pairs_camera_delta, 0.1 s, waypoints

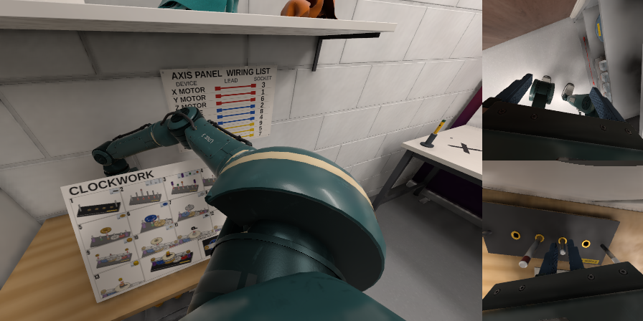R -405 150 633, 0 83 56, 73 -38 56, 19. L -284 599 272, -8 77 63, 18 -61 77, 110. Base. Head -72 34. Camera 1312, 0 -82 -57

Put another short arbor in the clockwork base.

R: position x=+0 y=-5 z=-3 rotation rx=+0.4 ry=+0.3 rz=-0.2 | L: position x=+0 y=+0 z=+0 | base forward=+0 left=+0 turn_left=+0.0 | head pan=+0.1 tilt=+0.0
